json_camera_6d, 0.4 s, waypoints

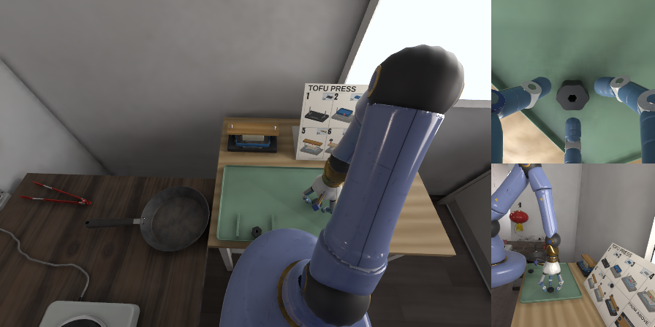R 257 133 802, 0 57 82, -43 -75 51, 50, tips 0 -33 147, 28 16 147, -28 16 147. Base. Camera 773, 0 -56 -83
{"arm": {"position": [0.257, 0.133, 0.802], "rotation": [-0.905, 0.348, -0.244, -0.425, -0.746, 0.512], "gripper": 0.050, "thumb": [0.000, -0.033, 0.147], "index": [0.028, 0.016, 0.147], "middle": [-0.028, 0.016, 0.147]}, "base": [0.000, 0.000, 0.000]}

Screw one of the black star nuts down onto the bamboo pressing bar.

{"arm": {"position": [0.257, 0.138, 0.809], "rotation": [-0.905, 0.347, -0.244, -0.424, -0.746, 0.513], "gripper": 0.034, "thumb": [0.000, -0.023, 0.147], "index": [0.021, 0.012, 0.147], "middle": [-0.022, 0.013, 0.147]}, "base": [0.000, 0.000, 0.000]}
